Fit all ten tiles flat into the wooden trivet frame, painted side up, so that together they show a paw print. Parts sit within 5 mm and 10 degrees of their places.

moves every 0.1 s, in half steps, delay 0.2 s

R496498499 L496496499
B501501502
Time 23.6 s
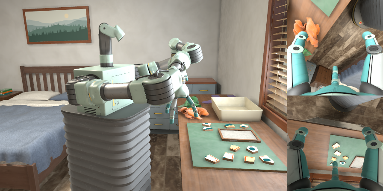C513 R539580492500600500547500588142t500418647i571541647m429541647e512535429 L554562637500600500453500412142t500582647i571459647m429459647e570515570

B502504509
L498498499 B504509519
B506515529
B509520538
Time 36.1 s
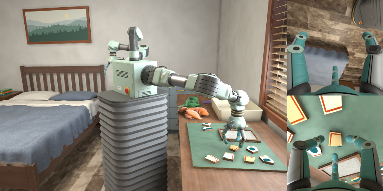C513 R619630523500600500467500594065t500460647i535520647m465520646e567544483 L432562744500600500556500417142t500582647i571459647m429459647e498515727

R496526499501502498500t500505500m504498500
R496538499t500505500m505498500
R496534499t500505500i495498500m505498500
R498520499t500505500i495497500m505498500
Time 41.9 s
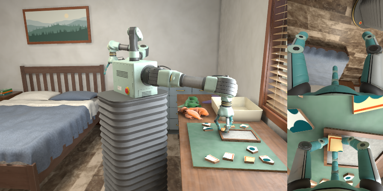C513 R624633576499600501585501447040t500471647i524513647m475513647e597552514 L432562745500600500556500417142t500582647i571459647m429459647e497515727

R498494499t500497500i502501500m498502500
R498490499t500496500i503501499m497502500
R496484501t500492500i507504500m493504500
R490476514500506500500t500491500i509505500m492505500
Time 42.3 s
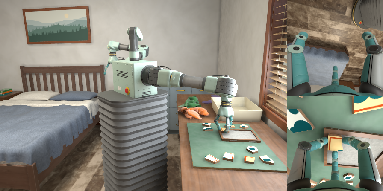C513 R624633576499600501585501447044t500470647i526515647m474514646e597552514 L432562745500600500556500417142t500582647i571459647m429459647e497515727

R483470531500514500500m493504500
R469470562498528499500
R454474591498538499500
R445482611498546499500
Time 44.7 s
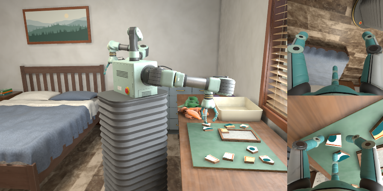C513 R607629611500600500547500412065t500459647i535520647m465520646e607558541 L432562745500600500556500417142t500582647i571459647m429459647e497515727

R498540499t500506500i495497500m504498500
R500528500t500506500i495497500m504498500
R498514499t500506500i495497500m504498500
Rt500506500i495497500m504498500
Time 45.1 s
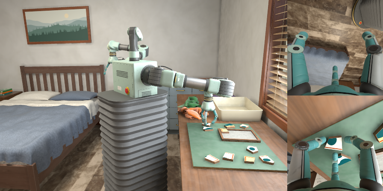C513 R607635611500600500547500412055t500465647i530517647m469518647e607560542 L432562745500600500556500417142t500582647i571459647m429459647e497515727

R499500498t500506500i495497500m504498500
Rt500506500i495497500m504498500
Rt500500499i499500499m504498500
Rt500503498i496497498m502498499
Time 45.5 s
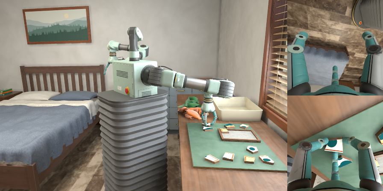C513 R607636611500600500547500412043t500472647i526515648m473516647e607561542 L432562745500600500556500417142t500582647i571459647m429459647e497515727

Rt500507498i491495497m506496498
Rt500509498i490494497m507496498
R498490499m507496498
R498478499i492494497
R502468494500508500500m507496497
R508466486501524498500
R520470472500554500500
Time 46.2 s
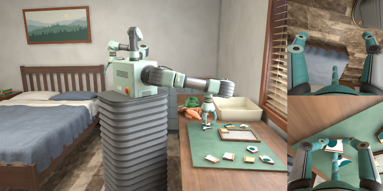C513 R606635611500600500547500412042t500473647i524515647m474515647e607561542 L432562745500600500556500417142t500582647i571459647m429459647e497515727

R533476455500590500500
R543480439500618500500
R548482432500632500500
R550484431500636500500
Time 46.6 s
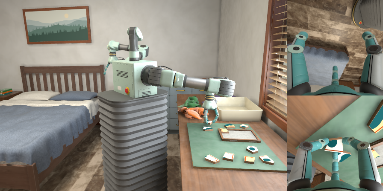C513 R609630608500600500524500403041t500473647i525515647m474515646e606559538 L432562745500600500556500417142t500582647i571459647m429459647e497515727

R550486431500638500500
R550490431501638498500
R550492431501638498500
R548494430500638500500
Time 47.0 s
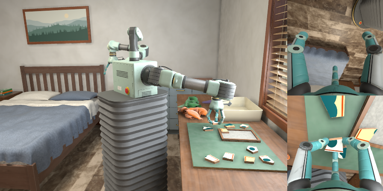C513 R618628597500600500450500413041t500473647i525515647m474515646e603560528 L432562745500600500556500417142t500582647i571459647m429459647e497515727

R550494431500638500500
R549496433500636500500
R547500434500632500500
R540504445500614500500
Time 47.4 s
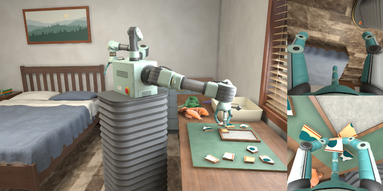C513 R626627586500600500403500474041t500473647i525515647m474515646e599561520 L432562745500600500556500417142t500582647i571459647m429459647e497515727

R530508458500586500500
R518508474498552499500
R508506488498526499500
Ri492493497
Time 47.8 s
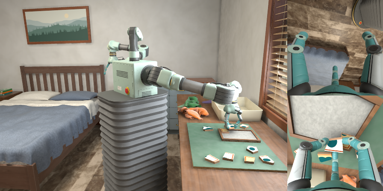C513 R634628576500600500409500541041t500473647i525515647m474515646e597563516 L432562744500600500556500417142t500582647i571459647m429459647e497515727

hold
hold
hold
hold
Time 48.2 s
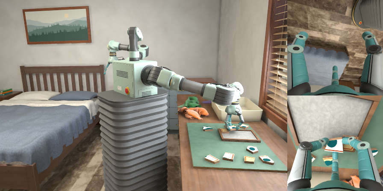C513 R635629575500600500414500551041t500473647i525514647m474515646e597563516 L432562745500600500556500417142t500582647i571459647m429459647e497515727

R496498501
hold
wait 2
R498500499500502500500
R498504499498502499500
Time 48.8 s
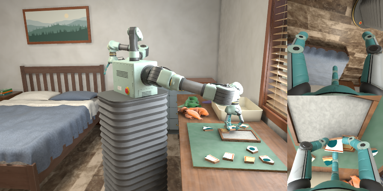C513 R635629575500600500414500551041t500473647i525514647m475515646e597563516 L432562745500600500556500417142t500582647i571459647m429459647e497515727

R498508499
R498510499498502499500
R498508499
hold
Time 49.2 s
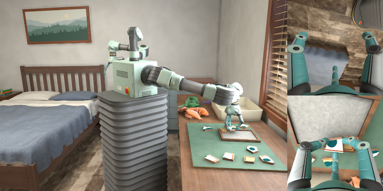C513 R635630575500600499414501552041t500473647i525514647m475515646e597564516 L432562745500600500556500417142t500582647i571459647m429459647e497515727

R496500501
R495498503
hold
hold
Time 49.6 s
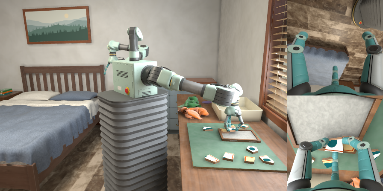C513 R635631575500600498415501552041t500473647i525514647m475515646e597564517 L432562745500600500556500417142t500582647i571459647m429459647e497515727

Rm505495498
hold
hold
R498496499t500504498i496497498m503498499
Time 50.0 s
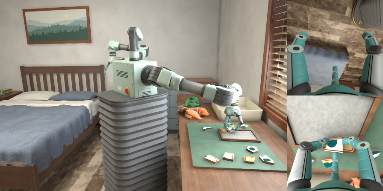C513 R634631576500600498415501552042t500473647i525514647m474515646e597564517 L432562745500600500556500417142t500582647i571459647m429459647e497515727

R498494499t500501500i500500501m500501500
Rt500499500i501501500m499501500
Rt500497500i502501500m498501500
R499492498t500496500i503501499m497502500
R499486496t500491499i507504499m493504500
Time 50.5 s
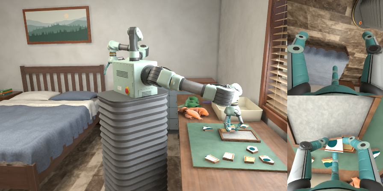C513 R634631576500600499415501552044t500472647i526515648m473516646e597564517 L432562745500600500556500417142t500582647i571459647m429459647e497515727

R499476481t500485499i513507499m486508500
R501470459500502500500i511506500m490505501
R506470419500504500500t500493500i507504500m494503500
R509476382502508501500
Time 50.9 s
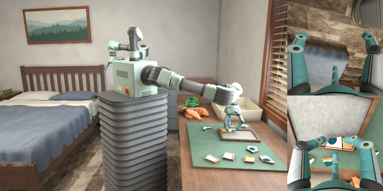C513 R634630575500600499415501552061t500462647i533519647m466520646e597564516 L432562745500600500556500417142t500582647i571459647m429459647e497515727

R512484358502508501500
R512490348502510501500
R512494348501508498500
R512498348501510498500
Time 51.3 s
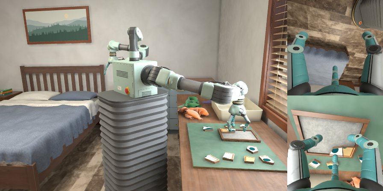C513 R636626559500600499416500555075t500455646i539522647m461523646e591558506 L432562745500600500556500417142t500582647i571459647m429459647e497515727

R511504354500508500500
R510508364502508501500
R509518392500506500500
R506522425
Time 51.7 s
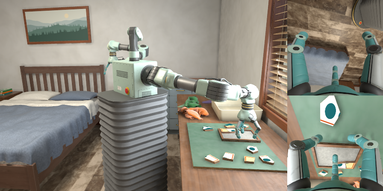C513 R639626534500600500419500559075t500455646i540523647m461523646e582552495 L432562744500600500556500417142t500582647i571459647m429459647e498515727

R503518459
hold
R497500495
hold
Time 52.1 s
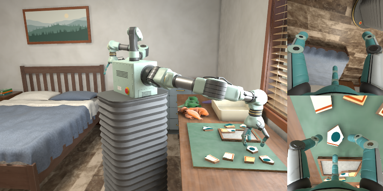C513 R641629519500600500421500561075t500455646i540523647m461523646e579550492 L432562744500600500556500417142t500582647i571459647m429459647e498515727

hold
hold
R498518501502502501500t500504500i496498500m503498500
R498536501t500505500m504497500
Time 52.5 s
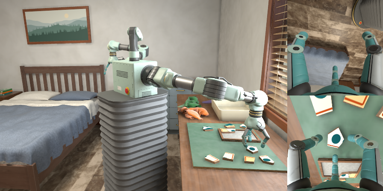C513 R640630519500600500421500561075t500455646i540523647m461523646e578550491 L432562744500600500556500417142t500582647i571459647m429459647e498515727

R498540501t500505500i496498500
R498528499t500505500i496498500m504498500
R498514501t500505500i496498500m504498500
Rt500505500i496498500m504498500
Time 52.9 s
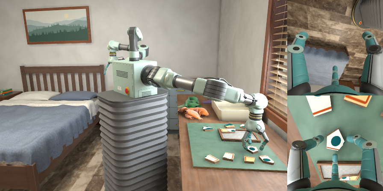C513 R640634519500600501421499562067t500459647i536521647m464521646e579551492 L432562744500600500556500417142t500582647i571459647m429459647e498515727

Rt500505500i495497500m504498500
Rt500505500i495497500m504498500
R498496499t500505500i495497500m504498500
Rt500499500i500500499m504498500
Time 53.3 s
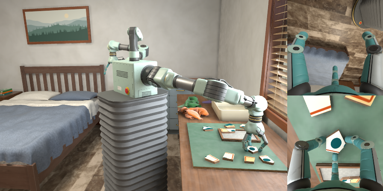C513 R640636519500600501422499562057t500465647i532518647m468519646e580552493 L432562744500600500556500417142t500582647i571459647m429459647e498515727

Rt500502499i498498499m501499499
Rt500506498i493495498m505497498
R498490499t500508498i490494498m507496498
R496476499
R497464510
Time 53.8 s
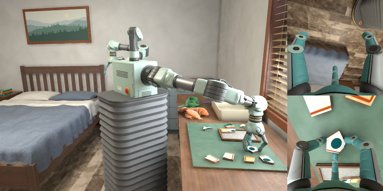C513 R640636519500600501421499562052t500467646i530517647m471517646e580552493 L432562744500600500556500417142t500582647i571459647m429459647e498515727

R499462525500496500500
R505464557500492500500i492494497
R512470594500484500500
R514474624500482500500
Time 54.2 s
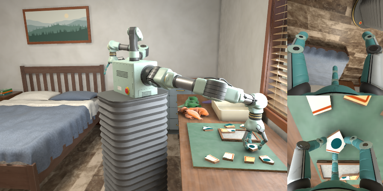C513 R640632520500600501421499562051t500468646i529517647m471517646e579551492 L432562744500600500556500417142t500582647i571459647m429459647e498515727

R516478639500478500500e554532560
R515482641500480500500e560528570
R515486643501478498500
R514492639499480498500
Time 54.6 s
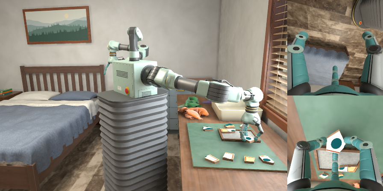C513 R643628537499600501416499554051t500468646i529517647m471517646e585555498 L432562744500600500556500417142t500582647i571459647m429459647e498515727

R513494636501480498500
R512502617500482500500
R509510588500486500500
R505512551
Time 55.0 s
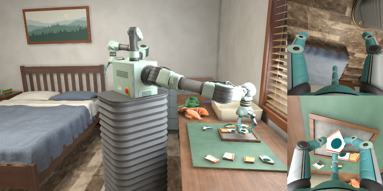C513 R645627560500600500410500544051t500468646i529517647m471517646e594559511 L432562744500600500556500417142t500582647i571459647m429459647e498515727

R502508523
hold
R498498499
hold
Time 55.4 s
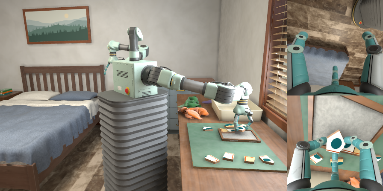C513 R646629572500600500408500538051t500468646i529517647m471517646e599562520 L432562745500600500556500417142t500582647i571459647m429459647e497515727

hold
R496500499
R496506499500498500500
R496514499
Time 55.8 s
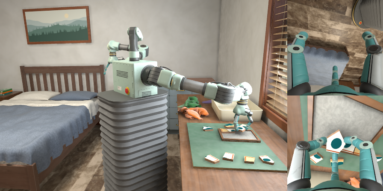C513 R646629572500600500408500538051t500468646i529517647m471517646e599562520 L432562744500600500556500417142t500582647i571459647m429459647e497515727

R496518499
R496516499m507498498
hold
R498500501
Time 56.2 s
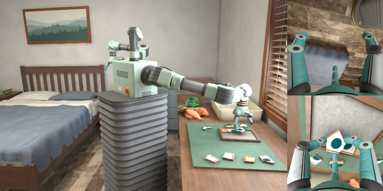C513 R646632572500600500407500537051t500468646i529517647m471517646e599563520 L432562744500600500556500417142t500582647i571459647m429459647e497515727

R497496503
hold
hold
hold
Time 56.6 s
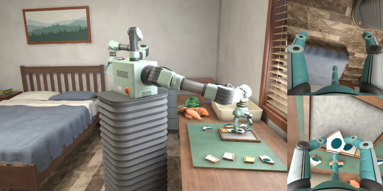C513 R646633573500600500407500537051t500468646i530517647m471517646e599564520 L432562744500600500556500417142t500582647i571459647m429459647e497515727

Rt500505499i494495498m505498499
Rt500502500i498498500m502499500
R498496499t500499500i501500500m499500500
Rt500498500i502501500m498501500
R498490499t500497500i502502500m497502500
R497484497t500496500i503502500m496502500
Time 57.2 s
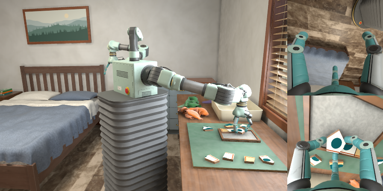C513 R646632573500600500407500537054t500466647i531518647m470517646e599564520 L432562744500600500556500417142t500582647i571459647m429459647e497515727

R493476481500490500500t500492500i505503500m494503500
R486470459500478500500m495503500
R476470419500454500500
R465474385500436500500
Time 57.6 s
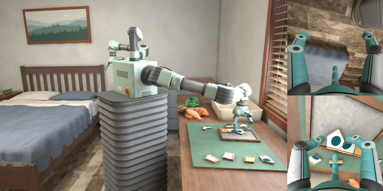C513 R646630572500600500406500535064t500460647i535520647m465520646e599563520 L432562745500600500556500417142t500582647i571459647m429459647e497515727

R457480360500422500500
R454484351500416500500
R456486351500414500500
R456490351500414500500
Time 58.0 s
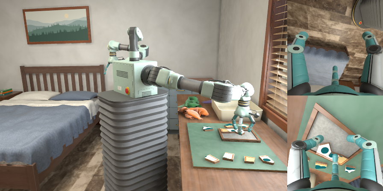C513 R641626553500600500400500500069t500458647i537521647m463521646e592557507 L432562744500600500556500417142t500582647i571459647m429459647e497515727

R456494351500414500500
R456496351500414500500
R456500351500414500500
R456502351500414500500
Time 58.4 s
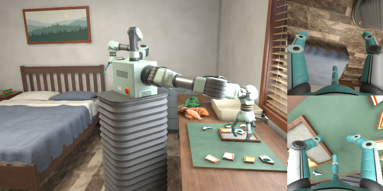C513 R634625529500600500412500453069t500458647i537521647m463521646e579549492 L432562744500600500556500417142t500582647i571459647m429459647e497515727

R456506355500416500500
R460510365500420500500
R469516394498438499500
R477520425498456499500
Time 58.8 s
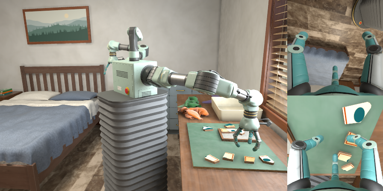C513 R627626504500600501443501418069t500458647i537521647m463521646e567541483 L432562744500600500556500417142t500582647i571459647m429459647e498515727

R488516461498476499500
hold
hold
hold
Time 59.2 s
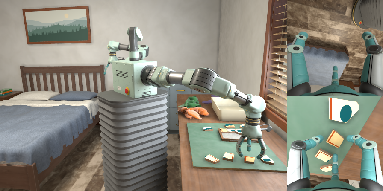C513 R624630492500600500466500406069t500458647i537521647m463521646e563538481 L432562744500600500556500417142t500582647i571459647m429459647e498515727

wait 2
R496516501502500501500t500504500i496498500m503498500
R496532501t500505500i495497500m504497500
R496538501t500505500
R498528501t500505500i495497500m504498500
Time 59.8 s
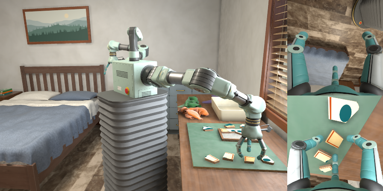C513 R624630492500600500466500406068t500458647i536521647m464521646e563538481 L432562744500600500556500417142t500582647i571459647m429459647e498515727

Rt500506500i495497500m504498500
R498504501t500506500i495497500m504498500
Rt500506500i495497500m504498500
Rt500506500i495497500m504498500
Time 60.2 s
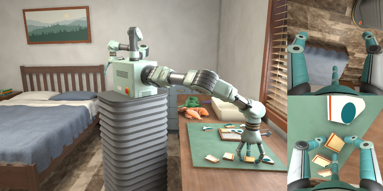C513 R624636492500600501466500406055t500465647i530517647m469518646e565540482 L432562744500600500556500417142t500582647i571459647m429459647e498515727

Rt500500499i499499499m504498500
Rt500503499i496497498m503498499
Rt500506498i491495497m507496498
Rt500508498i490495497
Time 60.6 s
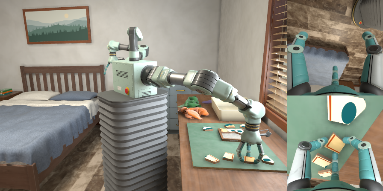C513 R624636492500600501466500406047t500470647i527516647m472517647e565540482 L432562744500600500556500417142t500582647i571459647m429459647e498515727

R498490499
R498476499t500506498m507496498
R502466509500506500500
R509462527500514500500
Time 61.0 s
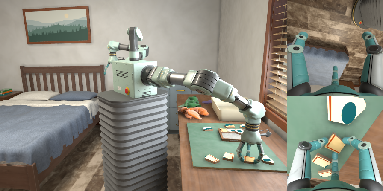C513 R624636492500600501466500406045t500471646i526515647m472516646e565540482 L432562744500600500556500417142t500582647i571459647m429459647e498515727

R523468560500528500500
R540472598500544500500
R554478629500558500500
R562480643500568500500i492494497m508497497
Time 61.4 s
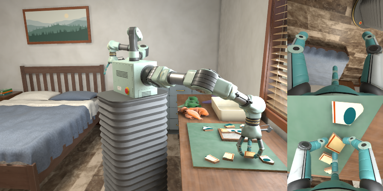C513 R626631497500600501457500409045t500471646i526516647m472516646e565539482 L432562744500600500556500417142t500582647i571459647m429459647e498515727

R563482648500570500500
R563484648498572499500
R561486647498572499500e588550580
R561488647500572500500e587544590
